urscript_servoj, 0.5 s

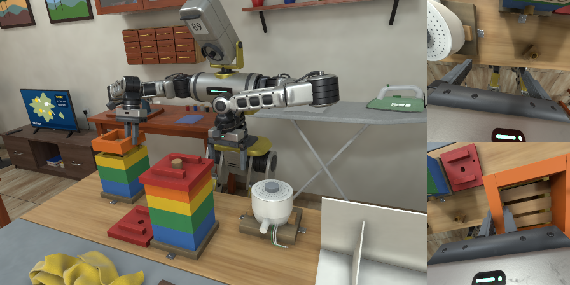R joints 84 61 -69 125 -96 96 56, 402 -226 228, 26 3 -97, 10 -99 0, 20. L joints 105 45 -103 128 -83 82 -101, 330 140 172, 0 0 -100, -5 -100 0, 110. Torso joints 410. Base. Camera 1100 568 607, -79 -49 -38, -50 86 -7
servoj([1.4657, 1.0680, -1.2015, 2.1815, -1.6723, 1.6815, 0.9774]) # right
rq_move(209) # right
servoj([1.8397, 0.7862, -1.7997, 2.2370, -1.4451, 1.4275, -1.7679]) # left
rq_move(0) # left
set_torso([0.410])
set_base([0.000, 0.000, 0.0000])

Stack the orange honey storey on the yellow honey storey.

servoj([1.4327, 1.0763, -1.2205, 2.1926, -1.7101, 1.6576, 0.9771]) # right
rq_move(255) # right
set_base([0.000, 0.000, -0.0001])
